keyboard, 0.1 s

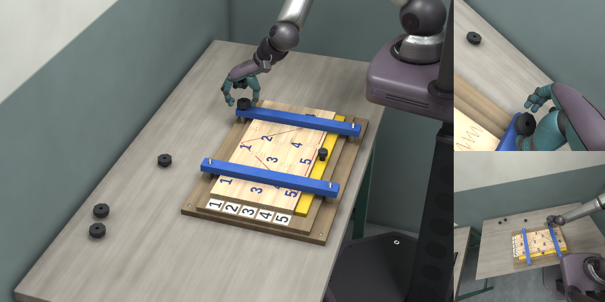R 21 1070 1712, 1 100 0, -97 1 26, 47, tips 15 15 124, 24 77 125, 6 78 125, -10 40 66, -22 39 59. Base. Camera 1148, -1 59 81, 100 2 0

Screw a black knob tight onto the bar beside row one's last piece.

> q12 x1
